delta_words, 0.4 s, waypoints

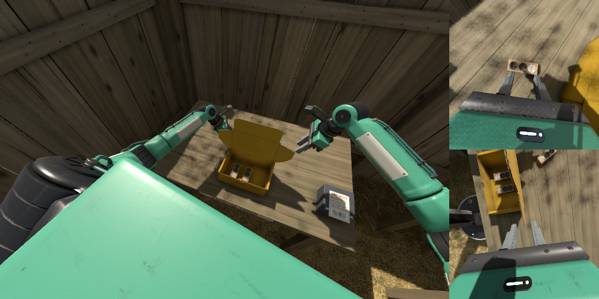R 296 534 409, -35 93 15, 36 -1 93, 30. L 45 704 632, 63 78 5, 9 0 -100, 42. Base. Camera 1567, 0 80 60, 100 0 0

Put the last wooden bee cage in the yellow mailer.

R left 1 L right 4 down 3 near 1 tipaway 0 B500500500
